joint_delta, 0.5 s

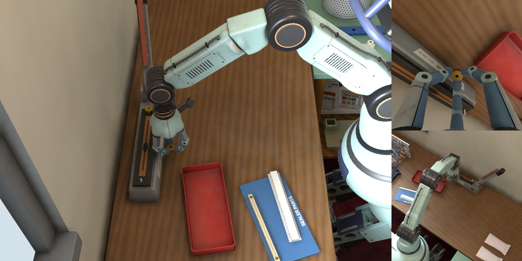R joints -9 29 83 -2 56 -99, 538 85 81, 0 1 -100, -32 95 0, 18, tips 0 -17 147, 15 9 147, -14 9 146. Torso joints 165. Base. Camera 287 1017 1317, 12 -62 -77, -99 -9 -8

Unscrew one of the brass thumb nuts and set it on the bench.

R562481610512410913485t500509496i488492494m510494495
